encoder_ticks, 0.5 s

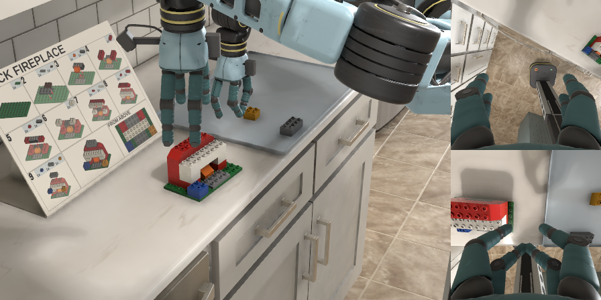R joints 62 58 -76 113 -108 86 -12, 428 -229 1036, 1 0 -100, -42 -91 0, 40, tips 18 -29 131, 19 28 131, -19 5 131, -19 -5 131. L joints 124 61 -108 103 108 -99 130, 452 290 1274, 0 0 -100, 0 -100 0, 112, tips 19 66 131, 19 -66 131, -19 -66 131, -19 66 131. Torso joints 873. Base. Camera 315 1206 1726, 8 -87 -48, -100 -8 -1
2752,2712,1178,3332,819,3022,1917,40,18,-29,131,19,28,131,-19,5,131,-19,-5,131,3461,2746,821,3216,3281,926,3531,112,19,66,131,19,-66,131,-19,-66,131,-19,66,131,873,0,0,2048

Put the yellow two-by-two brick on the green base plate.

2676,2992,1185,3329,885,2875,1609,40,18,-29,131,19,28,131,-19,-32,102,-19,32,102,3460,2744,820,3215,3281,927,3531,112,19,66,131,19,-66,131,-19,-66,131,-19,66,131,873,0,0,2048
